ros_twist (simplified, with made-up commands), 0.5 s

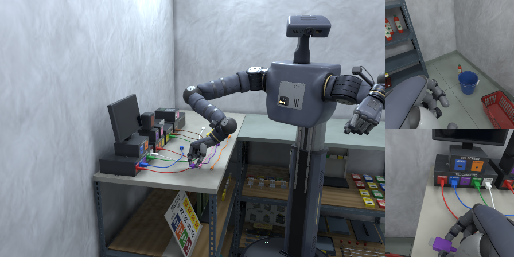R 530 -203 71, 49 10 -87, 21 -98 0, 6, tips 15 32 124, 15 61 125, 6 44 65, -9 41 58, -21 41 53. L 400 359 309, 17 -47 -86, -94 -34 0, 15, tips 17 -26 106, 17 -68 108, 7 -44 74, -10 -40 66, -21 -39 60. Base. Camera 1485 765 636, -67 -68 -29, -71 70 0

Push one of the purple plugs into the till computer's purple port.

right_twist: {linear: {x: 0.010, y: -0.111, z: 0.011}, angular: {x: -0.01, y: 0.00, z: -0.70}}
right_gripper: {position: 0.000}
right_thumb: {thumb_x: -0.002, thumb_y: -0.008, thumb_z: 0.003}
right_index: {index_x: -0.002, index_y: 0.007, index_z: 0.004}
right_middle: {middle_x: 0.000, middle_y: 0.002, middle_z: 0.002}
right_ring: {ring_x: -0.002, ring_y: 0.001, ring_z: -0.001}
right_little: {little_x: -0.001, little_y: 0.000, little_z: 0.002}
left_twist: {linear: {x: 0.000, y: 0.000, z: 0.000}, angular: {x: 0.00, y: 0.00, z: 0.00}}
left_gripper: {position: 0.015}
left_thumb: {thumb_x: 0.000, thumb_y: 0.000, thumb_z: 0.000}
left_index: {index_x: 0.000, index_y: 0.000, index_z: 0.000}
left_middle: {middle_x: 0.000, middle_y: 0.000, middle_z: 0.000}
left_ring: {ring_x: 0.000, ring_y: 0.000, ring_z: 0.000}
left_little: {little_x: 0.000, little_y: 0.000, little_z: 0.000}
cmd_vel: {linear: {x: 0.000, y: 0.000}, angular: {z: 0.000}}
